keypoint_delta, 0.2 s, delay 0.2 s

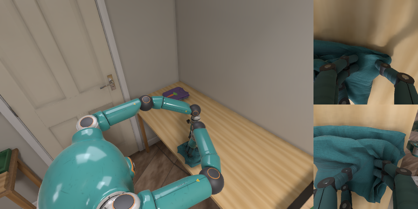R 125 867 650, -8 99 12, -84 0 -54, 33, tips 0 -27 146, 12 24 147, -12 22 146. L 169 868 747, 7 99 -11, 84 0 54, 36, tips 0 29 146, 12 -25 147, -12 -24 146. Base. Camera 1654, -7 59 80, 99 12 0

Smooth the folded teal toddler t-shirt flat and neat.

R514502507496499498504500503t500501500i500499500m500500500 L500503502505500503497500498t500502500i500498500m500499500 B500500500
